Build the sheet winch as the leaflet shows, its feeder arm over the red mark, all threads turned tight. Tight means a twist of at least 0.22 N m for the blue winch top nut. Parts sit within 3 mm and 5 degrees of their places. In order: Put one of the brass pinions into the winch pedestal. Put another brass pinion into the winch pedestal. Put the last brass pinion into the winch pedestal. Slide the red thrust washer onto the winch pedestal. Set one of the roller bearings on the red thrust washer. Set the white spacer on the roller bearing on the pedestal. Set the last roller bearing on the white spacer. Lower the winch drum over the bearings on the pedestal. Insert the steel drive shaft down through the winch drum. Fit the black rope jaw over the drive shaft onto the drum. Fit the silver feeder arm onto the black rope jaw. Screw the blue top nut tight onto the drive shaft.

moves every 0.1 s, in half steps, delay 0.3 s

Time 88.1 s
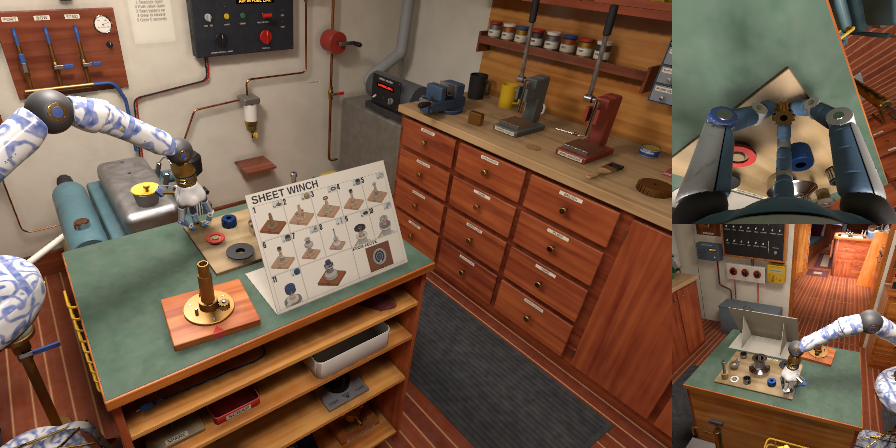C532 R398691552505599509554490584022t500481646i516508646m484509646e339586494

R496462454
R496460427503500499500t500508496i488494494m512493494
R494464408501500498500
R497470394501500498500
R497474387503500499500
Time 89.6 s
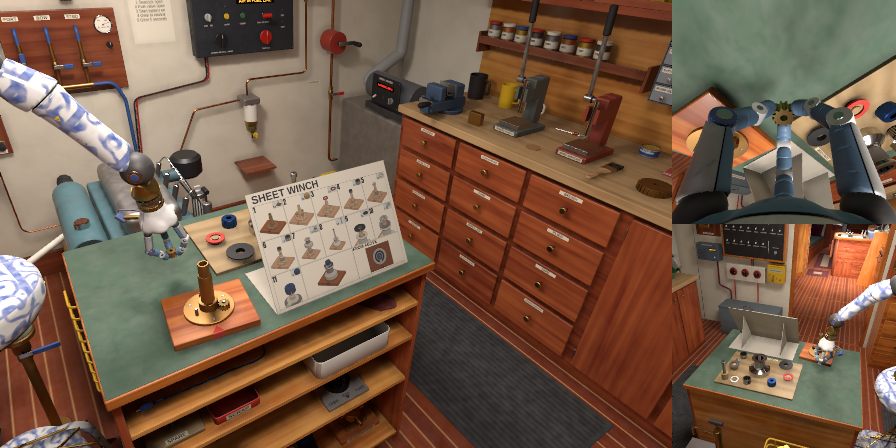C532 R398675492509598515553482583021t500481645i516509646m484509646e334554456

R525502386503500499500
R532504388503500499500
R542508402503500499500e558532489
R551510422503502499500
R558514452
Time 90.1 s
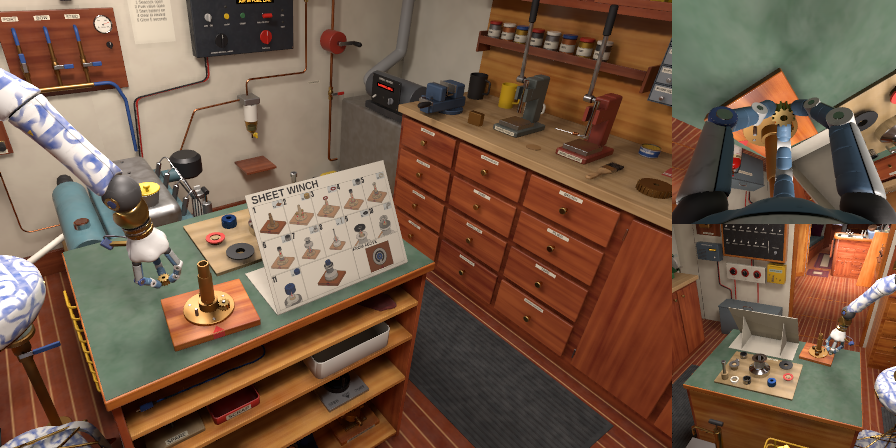C532 R404674461511598517553479582021t500481645i516508646m484509646e336552442

R559516479501500498500
R554516503i489494494m511492494
R542514514
R525512514
R510510508
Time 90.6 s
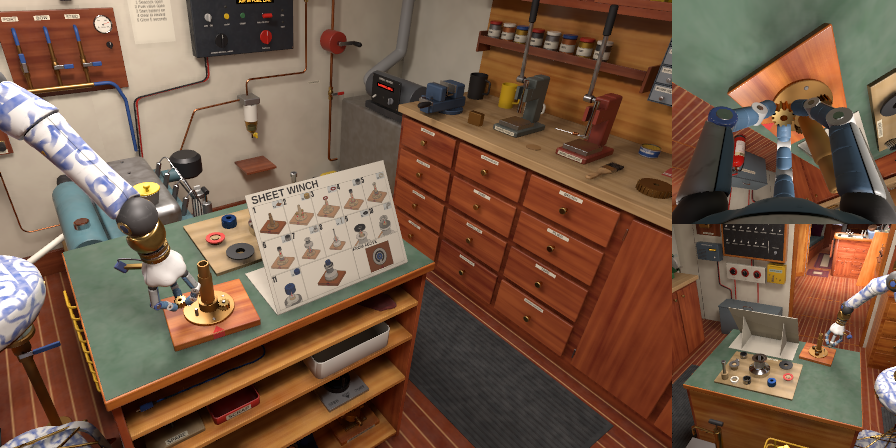C532 R418676448512597519553478582021t500481645i516508646m484509646e346558437

R500508500
hold
hold
R499500497
hold
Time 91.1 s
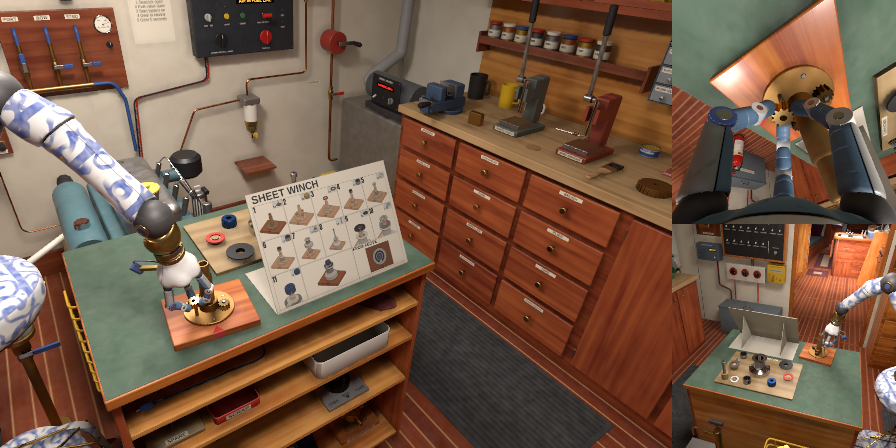C532 R423679451512597519553478582022t500481645i516508646m483509646e352562438

R498506499
R498510499
R498512499
R496512499
R497514497t500509496i490493495m512494494
R497514497
R499514497
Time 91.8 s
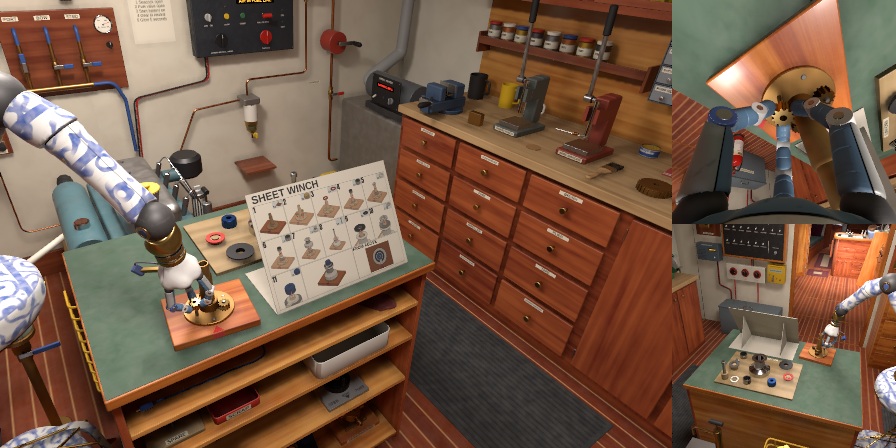C532 R424680451512597519553477582022t500481645i516508646m483509646e352562438

R499512497
R499512497
R499514497
R499514497
R499514497
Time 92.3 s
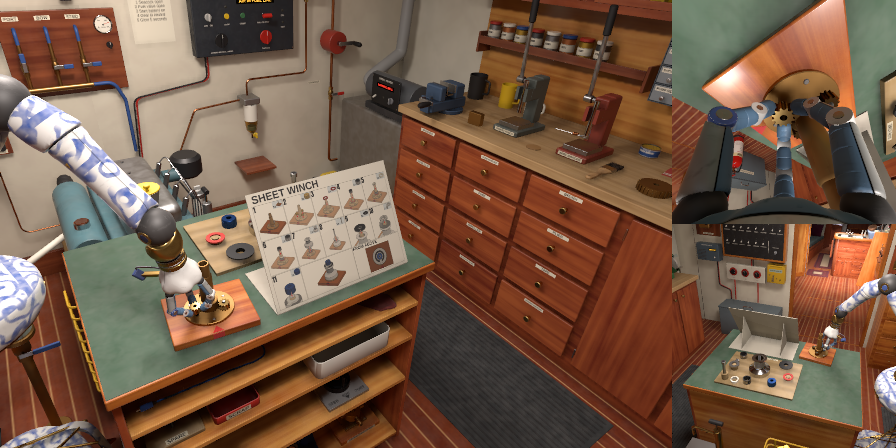C532 R424684451512597519553477582021t500481645i516508646m484509646e354564438

R498514499i489495494m510492494
hold
hold
R496502499
hold
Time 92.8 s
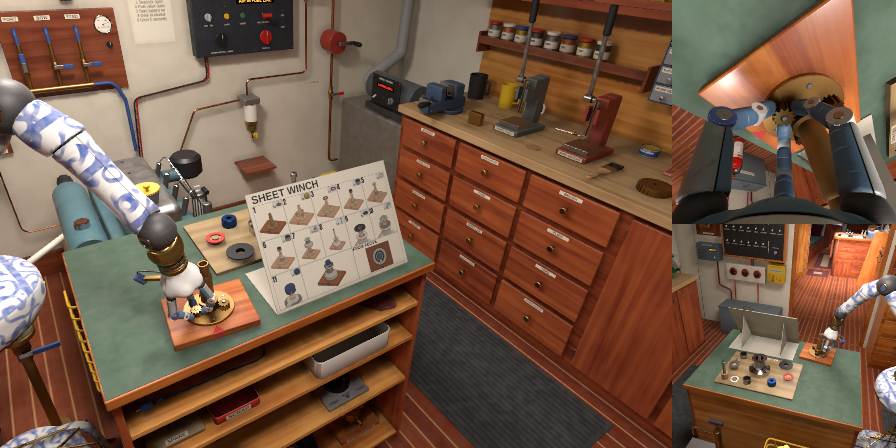C532 R424686451512597519553478582021t500481645i516508646m484509646e356565438

hold
R499502497
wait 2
Rt500505498i493496497m508495496
Rt500501499i498499499m502499499
Rt500499500i501500500m499500500
Rt500499500i501501500m499501500
Rt500498500i502501500m498501500
hold
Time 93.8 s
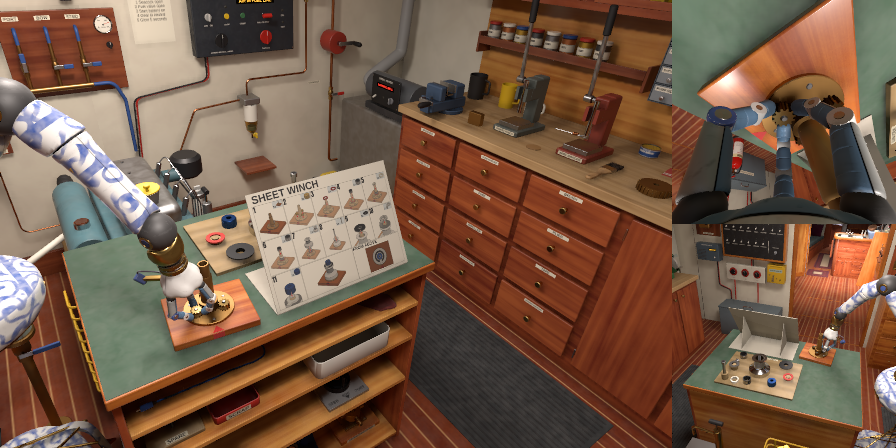C532 R424686451512597519553478582023t500480645i517509646m483509646e356565438

R497500497
R497492497
R497482495
R494474494t500499501i502502500m499501500
R487470489t500498501
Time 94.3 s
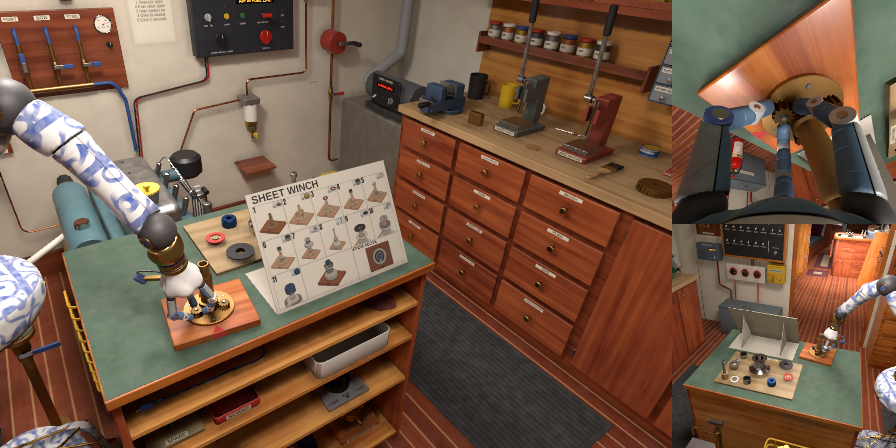C532 R424686451512597519553477582027t500478645i519510646m481510646e356565438

R470470484502502501500t500498501
R456466481499504502500t500495501i504503501m496503501
R447458489499506504500t500490501i509505501m491506501
R444452509499506504500t500485500i513508500m487508500
R448452536496506505500t500488500i511507500m489507500
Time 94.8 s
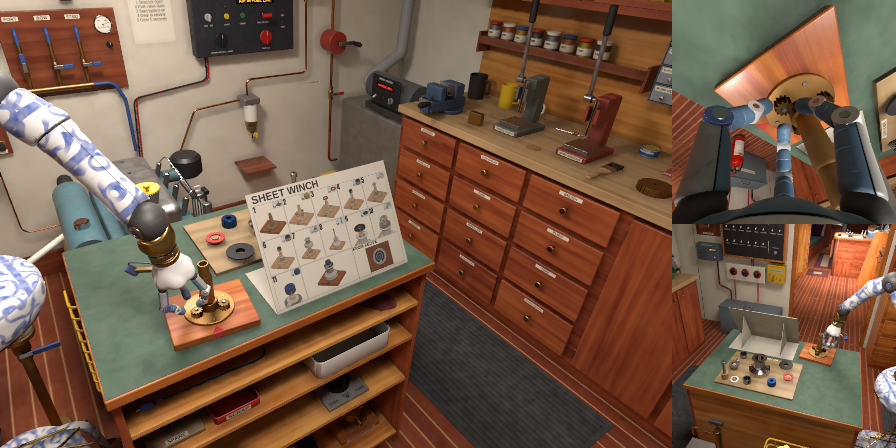C532 R420679450512597519554477581031t500476646i521512646m480511646e350561437

R459458562496508505500i507504500m493504500
R473466588496512507500
R486474603496512507500t500499500
R494480609496512507500
R500488611496510507500
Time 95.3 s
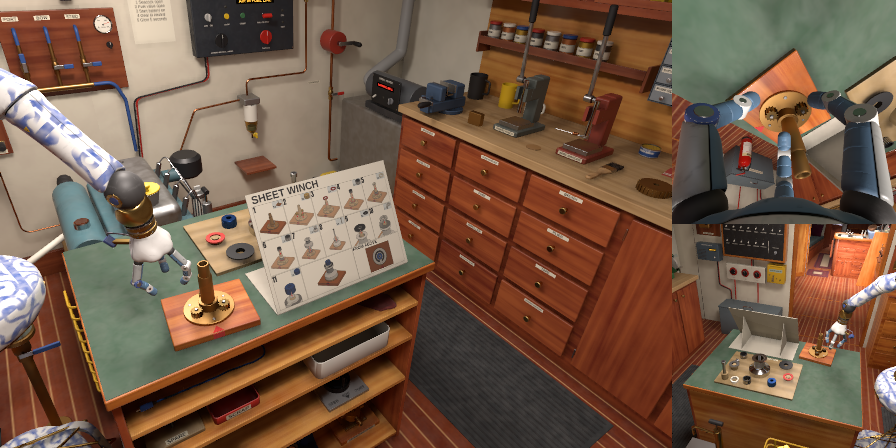C532 R408667458510598516560481578062t500461647i534520647m466520647e336552441

R506494611496512505500
R510502613496512505500
R512508611496512505500
R513512609497510503500
R515518608497510503500
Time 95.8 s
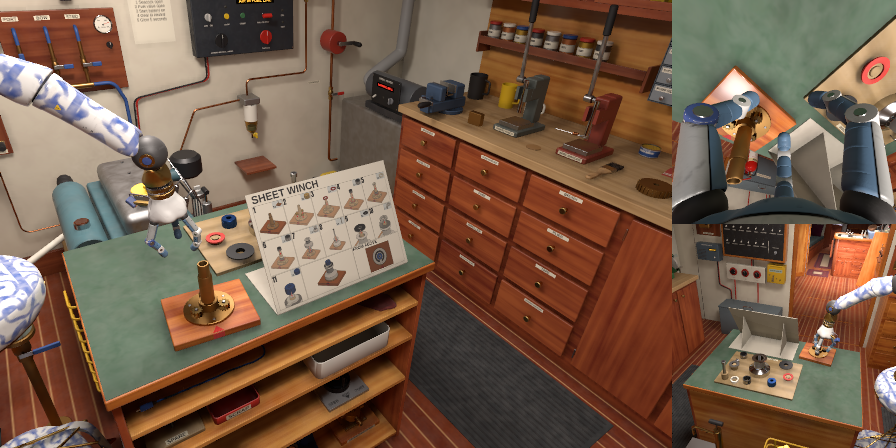C532 R407663484506599510568488573063t500460647i534520647m466520647e334554454

R516526606495510503500
R517536602495510503500
R516544593497510503500
R514552578497510501500
R510558560499508502500
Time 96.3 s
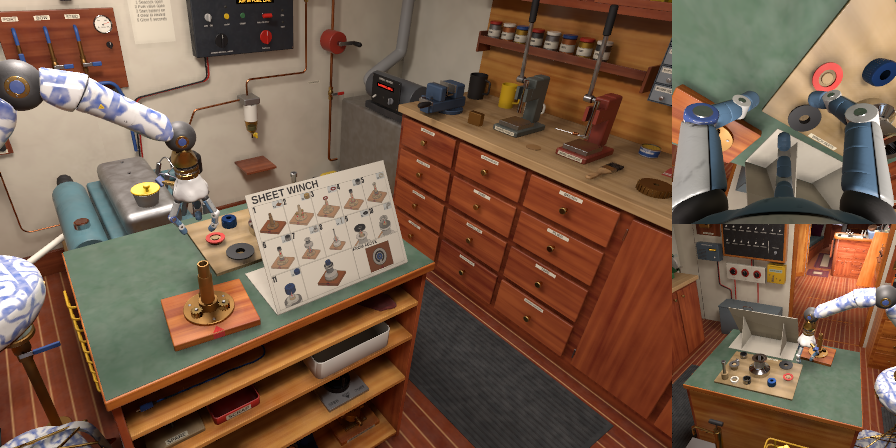C532 R412668516502600503575496566063t500460647i534520647m466520647e341565471

R507558538500504500500
R503550518500502500500
R501536504
R498522499
hold
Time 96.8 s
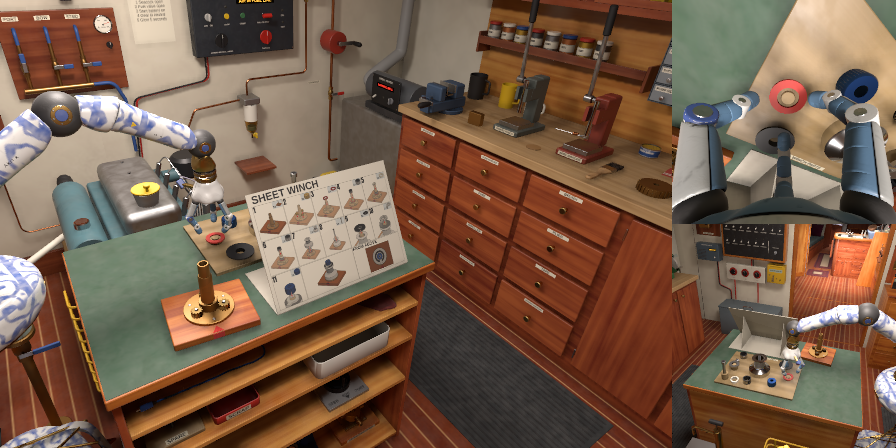C532 R415681533500600500579500561063t500460647i534520647m466520647e349584485

hold
hold
hold
R497506495500502500500
R497512495
R497520495
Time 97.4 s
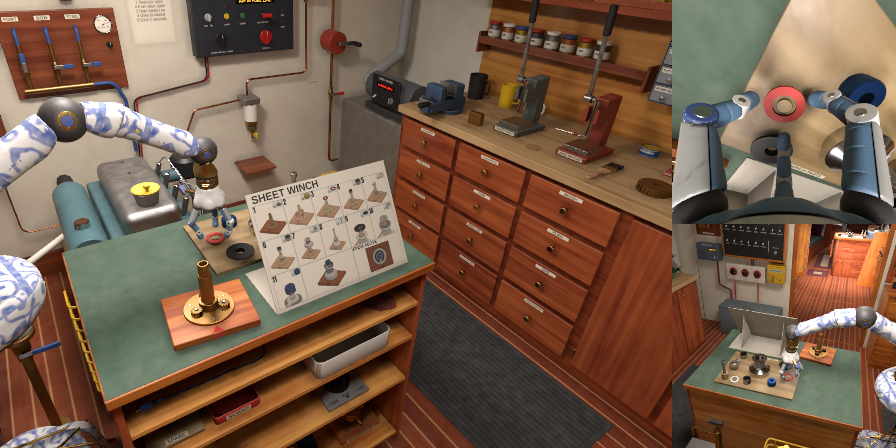C532 R416685534500600500580500561063t500460647i534520647m466520647e350587487

R497524495
R497520495
R497514495
hold
hold
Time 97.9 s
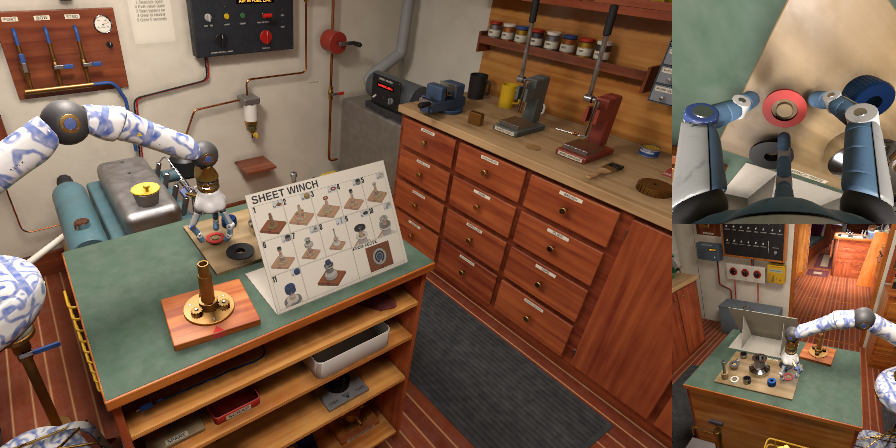C532 R416689534500600500580500560063t500460647i534520647m466520647e351589487

Rt500503500i497498500m503498500
Rt500508500i492496500m507496500
Rt500512500i489494500m511494500
Rt500512500i489494500m511494500
Rt500501500i497498499m503498499
